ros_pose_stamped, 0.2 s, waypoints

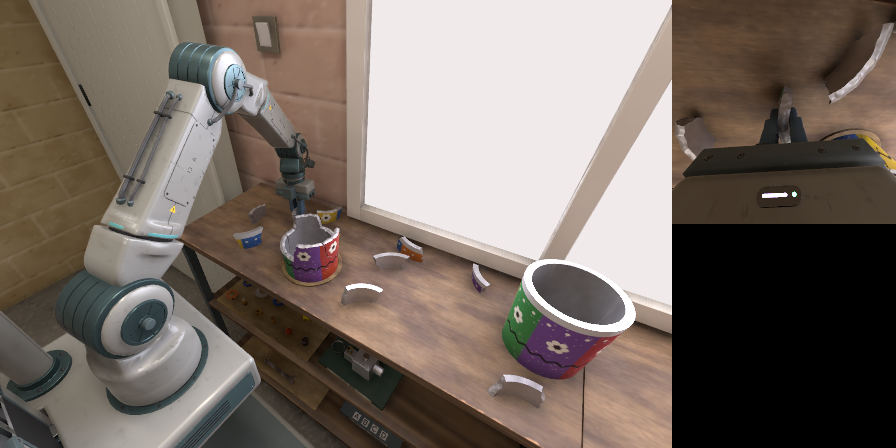R 573 143 32, -8 -7 -99, 22 -97 6, 13. Camera 35 -432 579, 63 50 -60, 61 -80 -2
pose: {position: {x: 0.5727, y: 0.1426, z: 0.0324}, orientation: {x: 0.992, y: 0.111, z: -0.042, w: 0.033}}
gripper: {position: 0.0131}

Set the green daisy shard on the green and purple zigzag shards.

pose: {position: {x: 0.5552, y: 0.1378, z: 0.0493}, orientation: {x: 0.987, y: 0.150, z: -0.037, w: 0.029}}
gripper: {position: 0.0001}
